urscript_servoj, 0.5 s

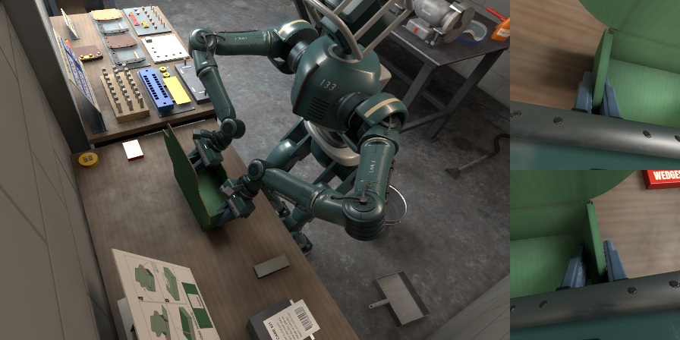R joints 92 17 -115 108 -137 83 -83, 499 -61 817, 66 -16 -74, 2 -97 23, 25. L joints 93 44 -115 119 -138 65 -87, 493 165 814, 59 1 -81, 1 -100 0, 9. Torso joints 311. Base. Camera 727 595 1647, -39 -51 -77, -87 48 13
servoj([1.6088, 0.2947, -1.9990, 1.8816, -2.3841, 1.4443, -1.4497]) # right
rq_move(196) # right
servoj([1.6314, 0.7609, -2.0118, 2.0718, -2.4092, 1.1425, -1.5233]) # left
rq_move(234) # left
set_torso([0.311])
set_base([0.000, 0.000, 0.0000])

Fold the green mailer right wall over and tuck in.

servoj([1.5881, 0.2759, -2.0169, 1.8523, -2.3950, 1.4450, -1.4402]) # right
rq_move(170) # right
servoj([1.6313, 0.7607, -2.0129, 2.0715, -2.4077, 1.1356, -1.5290]) # left
rq_move(255) # left
set_torso([0.310])
set_base([0.000, 0.000, -0.0004])
